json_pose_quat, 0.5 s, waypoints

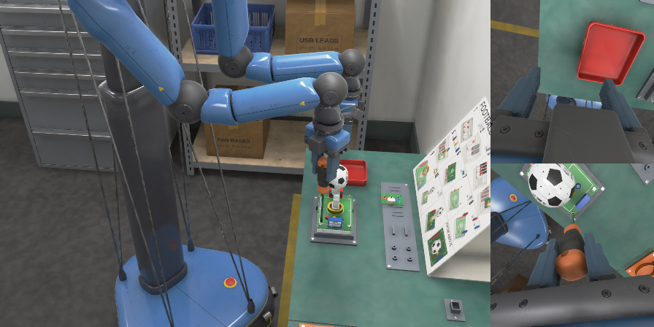R 491 109 213, 0 0 -100, 100 -3 0, 33. L 342 409 114, 0 0 -100, 59 -81 0, 82. Base. Camera 1123 -775 1045, -57 56 -60, 72 70 -3
{"right": {"position": [0.491, 0.109, 0.213], "rotation": [0.001, -0.716, -0.698, 0.000], "gripper": 0.033}, "left": {"position": [0.342, 0.409, 0.114], "rotation": [0.002, -0.951, -0.311, 0.000], "gripper": 0.082}, "base": [0.000, 0.000, 0.000]}

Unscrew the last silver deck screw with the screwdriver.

{"right": {"position": [0.491, 0.108, 0.202], "rotation": [-0.001, -0.394, -0.919, 0.001], "gripper": 0.000}, "left": {"position": [0.342, 0.408, 0.114], "rotation": [0.002, -0.951, -0.309, -0.001]}}
